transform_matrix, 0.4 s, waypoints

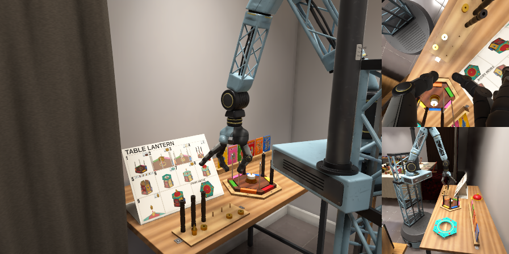R 398 263 983, 2 1 -100, 58 82 2, 31, tips 0 -28 176, 30 124 157, 0 26 178, -30 124 157. Base. Camera -551 699 1377, 94 -26 -21, -27 -96 -2
matrix: -0.815 0.579 0.017 0.398 0.579 0.815 0.007 0.263 -0.009 0.016 -1.000 0.983; gripper: 0.031; thumb: 0.000 -0.028 0.176; index: 0.030 0.124 0.157; middle: 0.000 0.026 0.178; ring: -0.030 0.124 0.157
base: 0.000 0.000 0.000

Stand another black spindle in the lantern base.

matrix: -0.815 0.580 0.001 0.329 0.580 0.815 0.002 0.415 0.000 0.002 -1.000 0.955; gripper: 0.030; index: 0.030 0.124 0.158; ring: -0.030 0.124 0.158
